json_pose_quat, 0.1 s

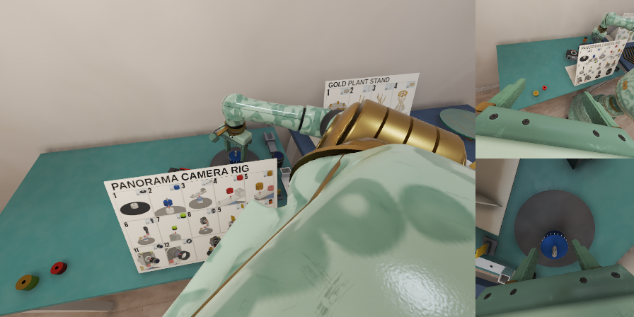R 372 -440 94, 0 0 -100, 100 -7 0, 66. L 490 311 424, 23 -72 -65, -96 -29 -2, 110. Base. Head -54 50. Camera 90 -62 633, 37 -52 -77, -81 -58 0
{"right": {"position": [0.372, -0.440, 0.094], "rotation": [0.002, -0.730, -0.684, -0.001], "gripper": 0.066}, "left": {"position": [0.490, 0.311, 0.424], "rotation": [0.242, 0.725, -0.547, 0.342], "gripper": 0.110}, "base": [0.000, 0.000, 0.000], "head": [-0.948, 0.881]}

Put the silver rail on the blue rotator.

{"right": {"position": [0.368, -0.440, 0.127], "rotation": [0.001, -0.702, -0.712, -0.005]}}
